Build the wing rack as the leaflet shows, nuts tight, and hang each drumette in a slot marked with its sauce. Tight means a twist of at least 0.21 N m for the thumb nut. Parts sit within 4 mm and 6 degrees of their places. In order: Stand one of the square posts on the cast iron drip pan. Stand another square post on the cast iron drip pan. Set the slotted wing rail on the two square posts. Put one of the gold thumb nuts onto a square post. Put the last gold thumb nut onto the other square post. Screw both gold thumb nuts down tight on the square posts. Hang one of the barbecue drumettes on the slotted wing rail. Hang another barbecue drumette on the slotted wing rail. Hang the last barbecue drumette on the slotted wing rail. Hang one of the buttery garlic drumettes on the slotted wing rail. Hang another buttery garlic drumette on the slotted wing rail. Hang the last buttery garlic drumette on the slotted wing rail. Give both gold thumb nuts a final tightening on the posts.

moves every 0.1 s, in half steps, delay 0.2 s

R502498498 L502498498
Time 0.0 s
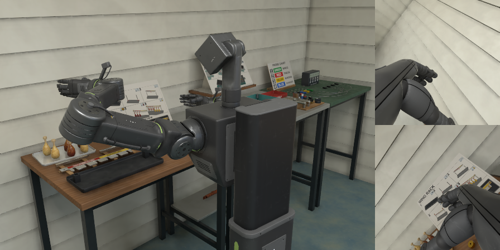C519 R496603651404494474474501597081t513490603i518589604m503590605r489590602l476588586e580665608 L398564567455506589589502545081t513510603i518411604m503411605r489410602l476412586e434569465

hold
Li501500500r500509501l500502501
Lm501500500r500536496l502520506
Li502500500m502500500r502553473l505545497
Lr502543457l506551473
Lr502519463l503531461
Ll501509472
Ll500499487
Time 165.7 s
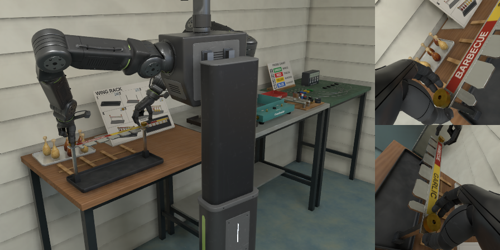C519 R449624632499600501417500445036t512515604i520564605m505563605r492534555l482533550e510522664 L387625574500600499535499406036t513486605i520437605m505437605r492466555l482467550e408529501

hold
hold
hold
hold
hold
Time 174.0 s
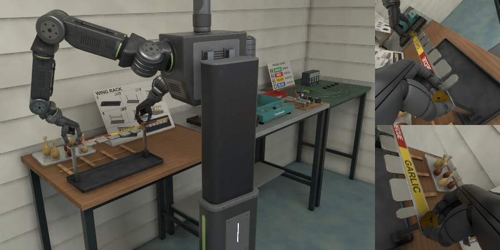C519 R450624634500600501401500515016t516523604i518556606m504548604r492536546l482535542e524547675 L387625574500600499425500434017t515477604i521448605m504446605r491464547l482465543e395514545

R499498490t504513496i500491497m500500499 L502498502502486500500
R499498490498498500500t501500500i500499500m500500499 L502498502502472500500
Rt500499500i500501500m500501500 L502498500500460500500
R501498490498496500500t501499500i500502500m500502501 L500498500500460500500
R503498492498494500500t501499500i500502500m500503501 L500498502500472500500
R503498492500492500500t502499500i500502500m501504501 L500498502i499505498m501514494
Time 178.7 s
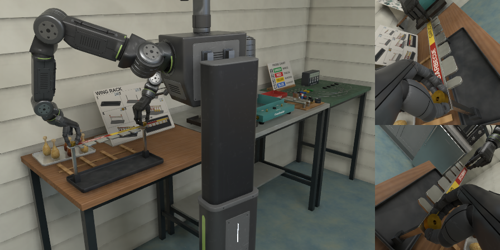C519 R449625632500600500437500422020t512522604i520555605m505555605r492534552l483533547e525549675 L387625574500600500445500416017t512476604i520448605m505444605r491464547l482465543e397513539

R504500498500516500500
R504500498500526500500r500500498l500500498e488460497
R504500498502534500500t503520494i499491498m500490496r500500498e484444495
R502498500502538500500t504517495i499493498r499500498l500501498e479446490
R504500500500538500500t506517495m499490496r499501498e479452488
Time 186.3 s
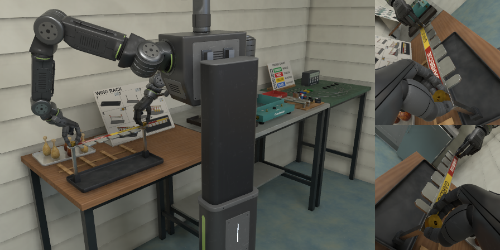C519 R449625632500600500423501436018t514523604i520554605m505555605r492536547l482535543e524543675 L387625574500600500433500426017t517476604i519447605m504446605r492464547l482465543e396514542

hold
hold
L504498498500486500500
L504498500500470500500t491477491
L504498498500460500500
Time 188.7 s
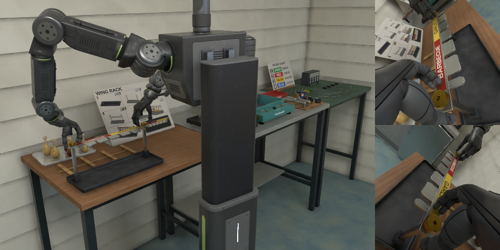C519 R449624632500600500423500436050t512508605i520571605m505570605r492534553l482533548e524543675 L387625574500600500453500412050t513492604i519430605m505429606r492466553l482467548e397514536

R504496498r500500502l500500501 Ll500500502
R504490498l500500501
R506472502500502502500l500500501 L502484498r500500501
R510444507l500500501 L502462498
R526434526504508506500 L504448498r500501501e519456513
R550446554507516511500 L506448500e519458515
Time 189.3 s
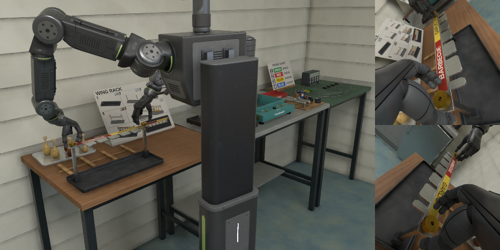C519 R450620633500600500423500437050t512508605i520571605m505570605r492534555l482533549e526540676 L387622574500600500453500412050t513492604i519430605m506429605r492466555l482467550e398511536

R573466577509522515500 L506460500e515468511
R584482588511526515500 L504478500e508484507
R586492590511528515500 Le502496504
R584498590511528517500
R584500592513528517500
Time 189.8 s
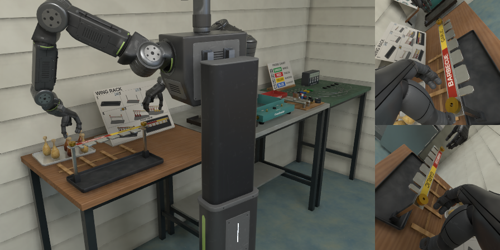C519 R466612652489599509412494452050t512508605i520571605m505570605r492534555l482533550e547530680 L387615574500600500453500412050t513492604i519430605m506429605r492467556l482467550e401505538

R584500592513528517500
R586500592513528515500
R586502592513528515500
R584502592513528517500
R584502592513528517500
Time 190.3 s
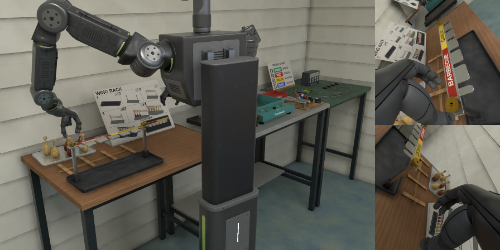C519 R482612671480596521406487469050t512508605i520571605m505570605r492534555l482533550e578539678 L387615574500600500453500412050t513492604i519430605m506429605r492467556l482467550e401505538

R584500592513528517500
R584500594513528515500
R584504594513528515500
R582510592513528517500
R578516588513526517500
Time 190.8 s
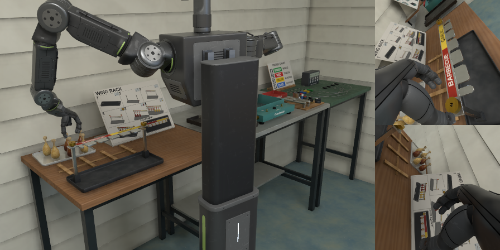C519 R502612695473589536404475491050t512508605i520571605m505570605r492534555l482533550e599545668 L387615574500600500453500412050t513492604i519430605m506429605r492467556l482467550e401505538

R572522581511524515500
R565524573509522513500
R556524560509520511500
R545522547507516509500
R528514530
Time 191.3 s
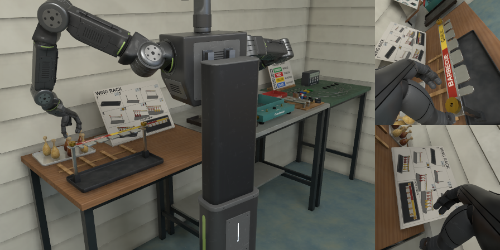C519 R515617711471584546406465504050t512508605i520571605m505570605r492534555l482533550e608554660 L387615574500600500453500412050t513492604i519430605m506429605r492467556l482467550e401505538

R513506513
hold
hold
hold
hold
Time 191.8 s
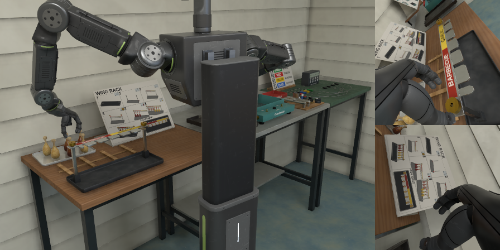C519 R519619716471582549407463507050t512508605i520571605m505570605r492534555l482533550e609557658 L387615574500600500453500412050t513492604i519430605m506429605r492467556l482467550e401505538

hold
R500498496
hold
R500498496
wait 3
Lt500502500i500497501m499504499
Lt500508501i498491501m499517492
Lt500514500i495485500m499528477
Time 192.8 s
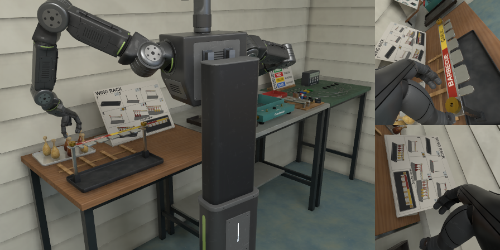C519 R519619715471582549407463507050t512508605i520571605m505570605r492534555l482533550e609557658 L387615574500600500453500412050t513492604i520429605m505430605r492467556l482467550e401505538

Lt500515499i494486498m500527464
Lt500511498
Li498497499
Lm500502494
Lm500500495
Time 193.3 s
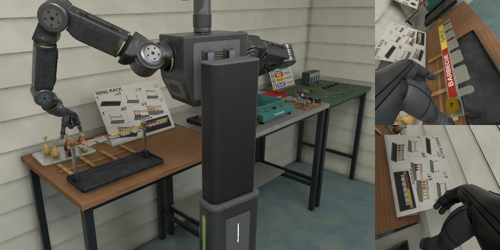C519 R519619715471582549407463507050t512508605i520571605m505570605r492534555l482533550e609557658 L387615574500600500453500412060t513510603i513413604m505463567r492467556l482467550e401505538

L500498500502500502500t500498501i499503501m500500496
L493498508508500507500t500492501i500509501
L485496517517500513500t500488501i500512501
L474496530529500520500t500488501i500512500
L465496540536502527500i500510500
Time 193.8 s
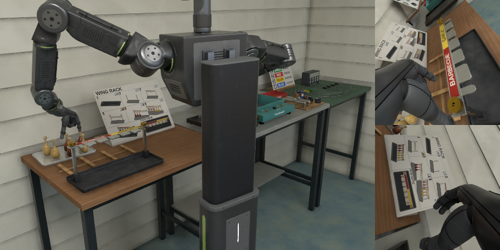C519 R519619715471582549407463507050t512508605i520571605m505570605r492534555l482533550e609557658 L385615577495600506453503412047t513502604i513423605m505463562r492467556l482467550e401506535

L456494549542502533500t500496499i500505500
L454492555546500535500t500497498i500504500
L450490559547498539500t500502500i500502500
L450488561547496541500t500496500i500509499m500500499r500500499
L449486565545494543500t500499500i500501500m500500501r499500500
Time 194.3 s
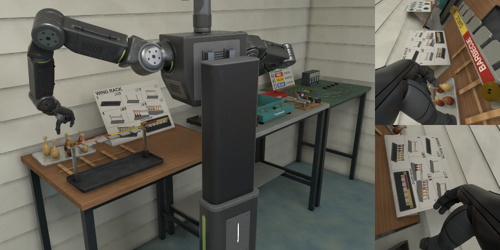C519 R519619715471582549407463507050t512508605i520571605m505570605r492534555l482533550e609557658 L374613590470588538450519416036t513496605i513432605m505463562r492467555l482467550e400519517

L451484569543492545500t500498499i500498500m500500501
L453488573537488545500t500497499
L453494571529486542500t500498500i500502500
L456512557512482533500t500497500i500499500
L461528537496480524500i500499500
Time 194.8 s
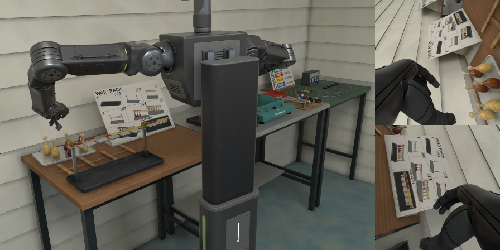C519 R519619715471582549407463507050t512508605i520571605m505570605r492534555l482533550e609557658 L361610606442560556448526418031t513491604i513433605m505463563r491467555l482467550e400542510

L477538514485482511500
L486538495480486503500
L495536490478490496500
Re500498500 L499536490478492494500e510544497
L501540486472490492500e523574488
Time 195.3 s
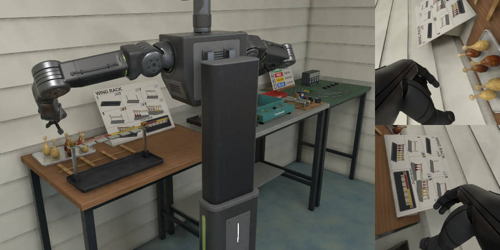C519 R519619715471582549407463507050t512508605i520571605m505570605r492534555l482533550e609557658 L356617608433561542456514411030t513490604i513432605m505463563r491467555l482467550e400552512

L500552476465488489500e531590486
L503554482461488487500e526586502
L518550505465494487500
L531534540477502488500
L541514573491512491500
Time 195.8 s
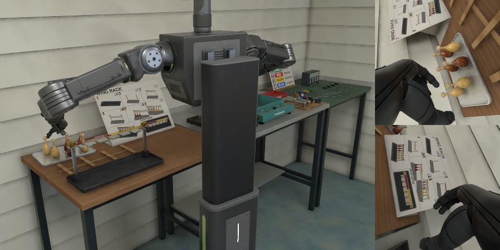C519 R519619715471582549407463507050t512508605i520571605m505570605r492534555l482533550e609557658 L358630606438576519463492408030t513490604i513431605m505463563r491467555l482467550e404568512

L545498593502518494500
L545492601510520495500
L537498597512518495500
L524510590510518497500
L507524575508514499500
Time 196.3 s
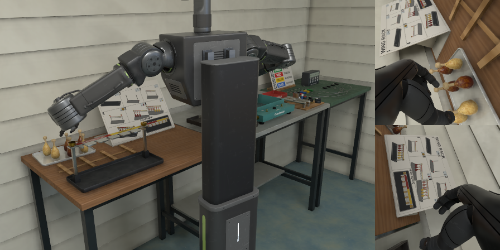C519 R519619715471582549407463507050t512508605i520571605m505570605r492534555l482533550e609557658 L367631625444578527452496412030t513490604i513431605m505463563r491467555l482467550e405581526

L492534554506508498500
L486530531
L491518511
L496506502
hold
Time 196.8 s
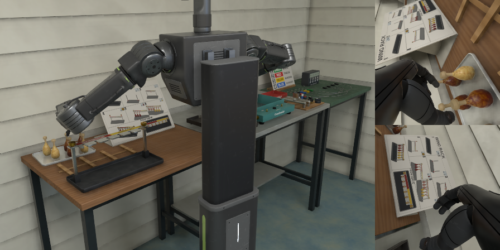C519 R519619716471582549407463507050t512508605i520571605m505570605r492534555l482533550e609557658 L366637638447578533446500416030t513490604i513431605m505463563r491467555l482467550e406588538

hold
hold
L500498498
hold
L498496496
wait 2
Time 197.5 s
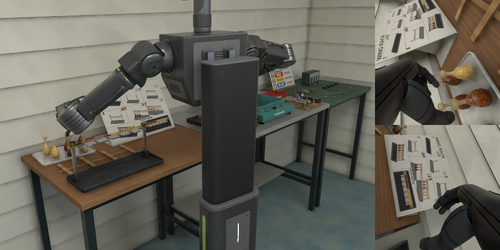C519 R519619715471582549407463507050t512508605i520571605m505570605r492534555l482533550e609557658 L366637637447578533446500416030t513490604i513431605m505463563r491467555l482467550e406588538

hold
hold
L492512503t500495500i500505500
L483524509
L479532513t500495500i500505500
L481530513t500496500i500505500
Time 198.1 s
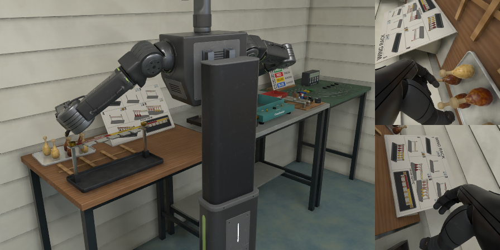C519 R519619715471582549407463507050t512508605i520571605m505570605r492534555l482533550e609557658 L365638638447578533446500416026t513488604i513434605m505463563r491467555l482467550e406589540

L483526509t500496500i500505500
L487520507t500496500i500505500
Lt500496500i500505500
L498504500t500496500i500505500
Lt500496500i500505500
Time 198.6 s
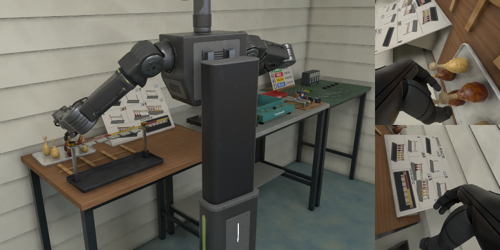C519 R519619716471582549407463507050t512508605i520571605m505570605r492534555l482533550e609557658 L361645640447578534446500416016t513481604i513441605m505463563r491467555l482467550e408591546

Lt499496500i500505500
L500498498t499496500i500505500
Lt499496500i500505500
Lt500498499i500504499m500500499
Lt501493498i501508497m500500498r500499499l500500499
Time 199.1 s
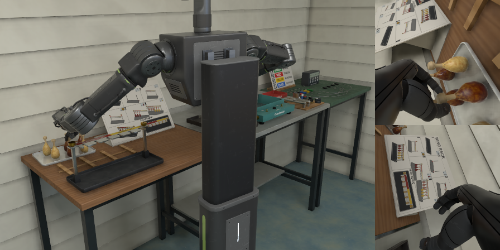C519 R519619715471582549407463507050t512508605i520571605m505570605r492534555l482533550e609557658 L361645641447578533446500416009t513477605i513447606m505463563r491467555l482467550e408591547

Lt502488496i502512495m500500497r501500497l501500498
L500496498t502486496i502512496
L500480498t501485496i502512496m500500497r500500498l501500498
L500462498r500500498l500500498
L500444498t500491498i501508498m500500497r500500498l500500498
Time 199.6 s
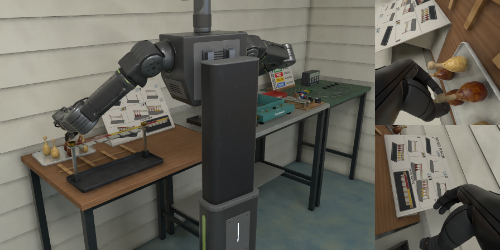C519 R519619715471582549407463507050t512508605i520571605m505570605r492534555l482533550e609557658 L360645641447578533446500416007t513476604i513450605m505463560r492467553l483467548e408591546

L502434498t501494498i501506498r500500498l500500498
L502438498m500500497r500500498
L502450498r500499498l500499499
L500470498
L500486498
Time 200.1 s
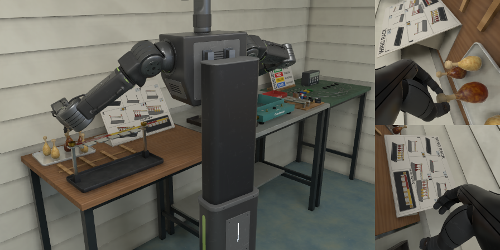C519 R519619715471582549407463507050t512508605i520571605m505570605r492534555l482533550e609557658 L360632641447578533447500415007t513476604i513449605m505463555r492466550l482467545e404586543

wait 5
L502498498
hold
hold
L504466496500502500500
L507434492
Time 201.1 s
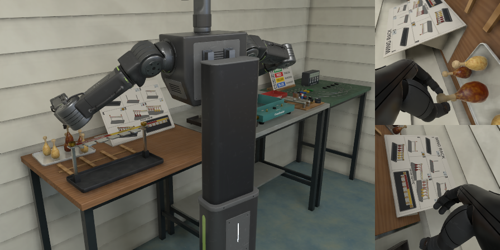C519 R519619715471582549407463507050t512508605i520571605m505570605r492534555l482533550e609557658 L360630641447578533446500416007t513476604i513449605m505463555r492466549l482466545e404586542

L511400489500504500500
L515386485500506500500t500492498i501508498m500500499r499499499l500499499
L530386474502512500500t500490498i501509497
L545396459502518500500t501489497i502511496m500499498l500499499
L564420440500524500500t501487497i502512496r500499499
